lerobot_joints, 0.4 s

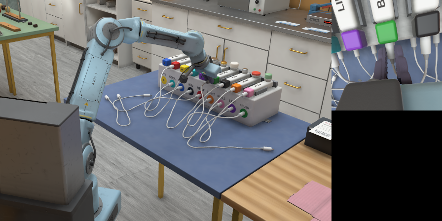R joints -3 38 -54 84 33 52 -43, 618 -320 138, 45 -29 -85, -55 -84 0, 12. Torso joints 343. Camera -834 -489 706, 88 20 -44, 24 -97 2
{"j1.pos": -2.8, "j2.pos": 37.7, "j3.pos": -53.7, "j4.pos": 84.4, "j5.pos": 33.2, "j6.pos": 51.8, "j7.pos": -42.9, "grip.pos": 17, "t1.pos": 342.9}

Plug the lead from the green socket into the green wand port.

{"j1.pos": -2.8, "j2.pos": 37.7, "j3.pos": -53.6, "j4.pos": 84.4, "j5.pos": 33.2, "j6.pos": 51.8, "j7.pos": -42.9, "grip.pos": 32, "t1.pos": 342.9}
